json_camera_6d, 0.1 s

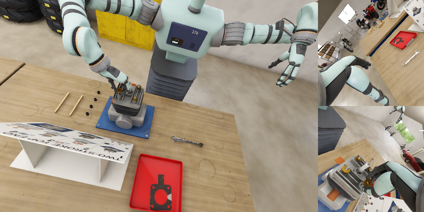R -153 -60 544, -21 57 79, 97 24 8, 15, tips 13 26 104, 20 55 105, 5 53 105. L 441 -120 539, -20 57 79, 14 -79 60, 81, tips 13 10 103, 18 -89 104, 3 -90 105. Base. Camera 665, 20 -57 -79
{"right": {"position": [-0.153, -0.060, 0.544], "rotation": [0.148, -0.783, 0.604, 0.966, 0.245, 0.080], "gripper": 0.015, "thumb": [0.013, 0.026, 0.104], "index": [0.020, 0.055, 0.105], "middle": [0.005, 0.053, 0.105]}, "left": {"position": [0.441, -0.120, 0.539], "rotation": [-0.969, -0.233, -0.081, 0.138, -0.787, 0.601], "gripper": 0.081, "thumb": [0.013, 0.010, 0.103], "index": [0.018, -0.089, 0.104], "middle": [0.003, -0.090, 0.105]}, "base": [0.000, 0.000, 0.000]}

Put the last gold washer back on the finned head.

{"right": {"position": [-0.154, -0.057, 0.546], "rotation": [0.140, -0.784, 0.604, 0.969, 0.233, 0.079], "gripper": 0.000, "thumb": [0.014, 0.032, 0.102], "index": [0.019, 0.052, 0.104], "middle": [0.005, 0.050, 0.104]}, "left": {"position": [0.441, -0.120, 0.539], "rotation": [-0.969, -0.232, -0.081, 0.138, -0.787, 0.601], "gripper": 0.081, "thumb": [0.013, 0.010, 0.103], "index": [0.018, -0.089, 0.104], "middle": [0.003, -0.090, 0.105]}, "base": [0.000, 0.000, 0.000]}
